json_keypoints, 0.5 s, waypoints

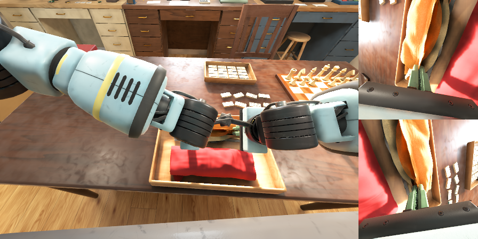R 455 -206 51, 52 -4 -86, 85 -9 52, 2. L 472 -48 51, 52 -6 -85, -85 9 -52, 2. Base. Head -3 52. Camera 225 -4 421, 61 -3 -79, -5 -100 0
{"right": {"points": [392.8, -200.7, 153.5, 445.3, -204.6, 45.0, 464.4, -206.5, 56.7]}, "left": {"points": [409.6, -41.5, 153.0, 462.3, -47.3, 44.8, 481.2, -49.3, 56.4]}, "base": [0.0, 0.0, 0.000], "head": [-0.052, 0.908]}

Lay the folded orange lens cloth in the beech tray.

{"right": {"points": [394.6, -200.5, 149.4, 438.9, -204.1, 37.4, 457.7, -206.0, 46.9]}, "left": {"points": [412.0, -41.4, 148.7, 457.4, -46.8, 37.3, 475.8, -48.8, 46.8]}, "base": [0.0, 0.2, 0.000]}
